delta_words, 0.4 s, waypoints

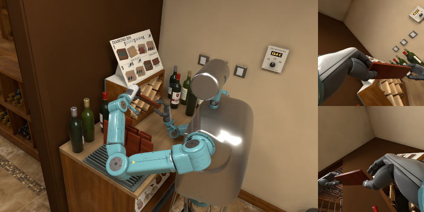R 61 770 1249, -79 -52 -34, 19 -72 67, 27, tips 15 26 125, 21 67 126, 4 68 126. L -53 650 1152, 23 63 74, -19 77 -61, 3, tips 15 -37 124, 21 -55 125, 4 -55 126. Base. Camera 1053, 5 52 85, 100 -10 0

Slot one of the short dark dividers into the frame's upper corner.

R left 37 up 38 near 31 tipaway 0 close 1t500500500i500500500m500500500 L right 0 tipaway 0 close 3t502480492i499512495m501508496 B500500500
